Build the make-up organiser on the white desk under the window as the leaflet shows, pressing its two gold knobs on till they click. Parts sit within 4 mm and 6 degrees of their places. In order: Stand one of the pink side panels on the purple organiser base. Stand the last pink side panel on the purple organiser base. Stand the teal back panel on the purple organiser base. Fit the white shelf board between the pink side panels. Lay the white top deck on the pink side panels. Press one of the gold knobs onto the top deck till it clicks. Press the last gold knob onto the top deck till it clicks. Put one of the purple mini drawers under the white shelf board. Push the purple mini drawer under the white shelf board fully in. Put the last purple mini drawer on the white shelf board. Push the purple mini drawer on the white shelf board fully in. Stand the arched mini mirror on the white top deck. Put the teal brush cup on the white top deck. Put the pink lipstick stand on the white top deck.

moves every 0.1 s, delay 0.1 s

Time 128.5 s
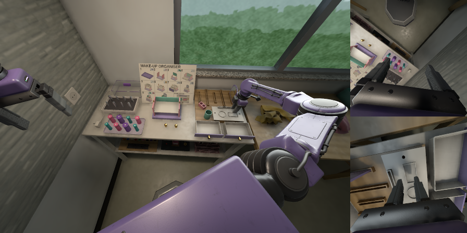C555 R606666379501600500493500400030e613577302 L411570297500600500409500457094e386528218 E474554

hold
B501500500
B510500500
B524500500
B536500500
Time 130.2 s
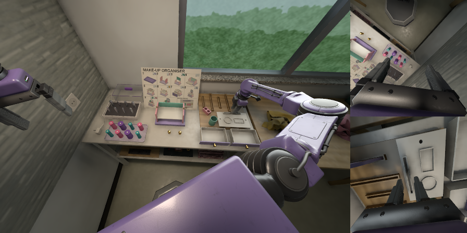C555 R606666379500600500493500400030e613577302 L411570297500600500409500458094e386528218 E474554

hold
R500505501
R501510500
R501518499
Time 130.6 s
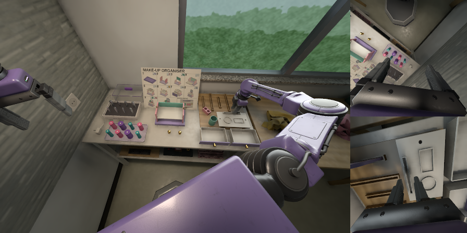C555 R606667379500600500493500400030e613577302 L411570297500600500409500458094e386528218 E474554

R501523499
R500523500
R500517501
R500509500
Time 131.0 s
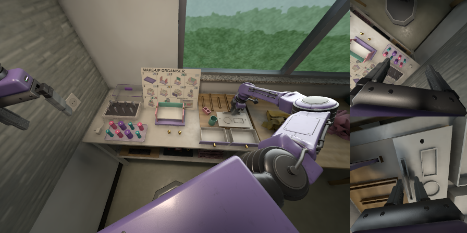C555 R606675379500600500493500400030e610578307 L411570297500600500409500458094e386528218 E474554

hold
R500500499
R500500500500500500470
hold
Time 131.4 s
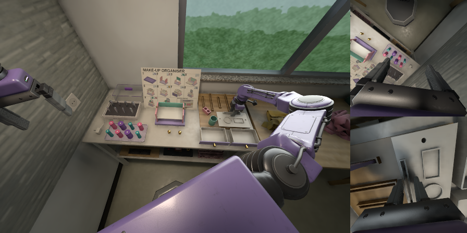C555 R606677379500600500493500400030e610578307 L411570297500600500409500457094e386528218 E474554

hold
hold
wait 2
R500494500
R499486500
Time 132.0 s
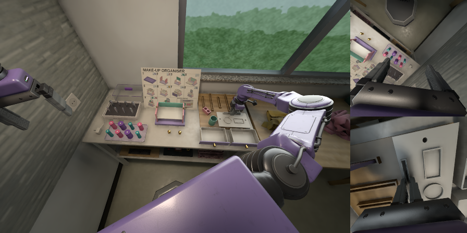C555 R606677379500600500493500400012e609578307 L411570297500600500409500457094e386528218 E474554

R494473501
R485462501
R469456502
R452456503
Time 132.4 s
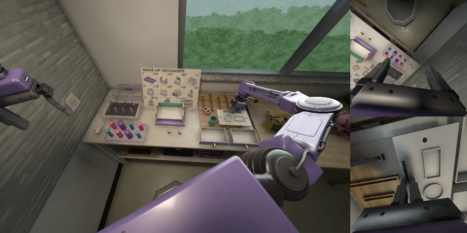C555 R604669379500600500493500400012e612577303 L411570297500600500409500458094e385528218 E474554

R438462505
R430469506
R426476506
R425480505
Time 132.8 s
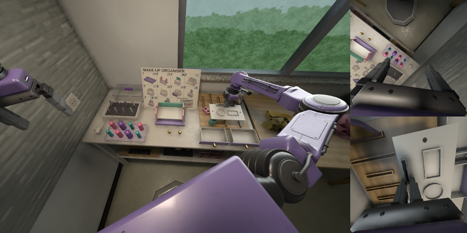C555 R585654381501600500493500400012e611574305 L411570297500600500409500457094e386528218 E474554

R424482505e471486529
R424483505e466488531
R424485505
R424486506
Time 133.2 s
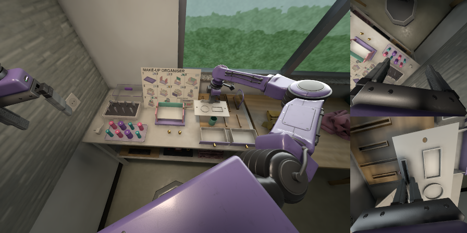C555 R557647383501600500493500400012e601569316 L411570297500600500409500457094e386528218 E474554

R424489506500500500500
R423491505
R423492505e443495523
R424492505e441499519
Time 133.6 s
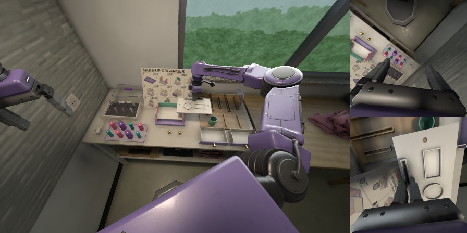C555 R529644386501600500493500400012e583564327 L411571297500600500409500457094e385528218 E474554

R429493505e441502515
R436495505e444503510
R451503504
R465510503
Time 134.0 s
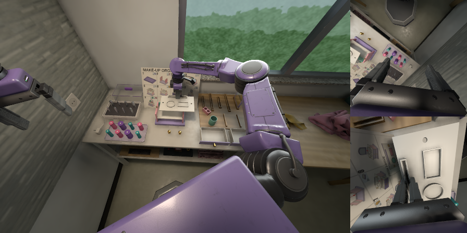C555 R503641388501600499493499400012e562564333 L411570297500600500409500457094e386528218 E474554

R482515502
R493514501
R500510501
R501505500
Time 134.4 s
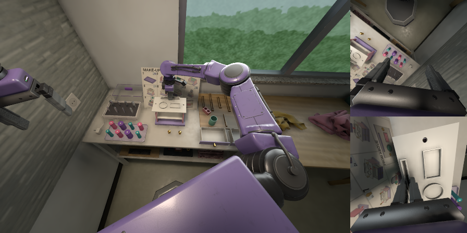C555 R493646389501600500493500400012e552567334 L411570297500600500409500458094e386528218 E474554

hold
hold
R501500500
hold
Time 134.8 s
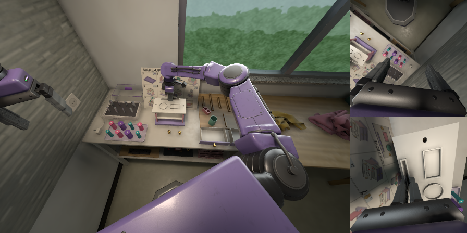C555 R493647389501600500493500400012e552568334 L411570297500600500409500457094e386528218 E474554

hold
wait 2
R500500498
R501502497
R502504497
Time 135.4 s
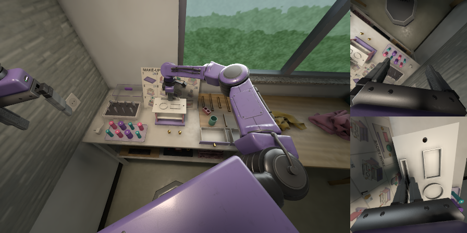C555 R493647389501600500493500400012e552568334 L411570297500600500409500457094e386528218 E474554

R502505499499500500500
R501506499
R500506500
R499505500
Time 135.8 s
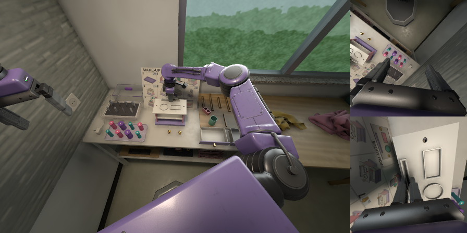C555 R494649388501600499493499400012e552569334 L411570297500600500409500457094e386528218 E474554

R500505500
R500505499
R500506499
R500506499
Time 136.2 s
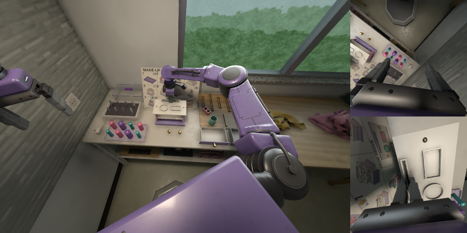C555 R494651388501600499493499400012e552570334 L411570297500600500409500458094e386528218 E474554

R500505500
R500503500
hold
hold
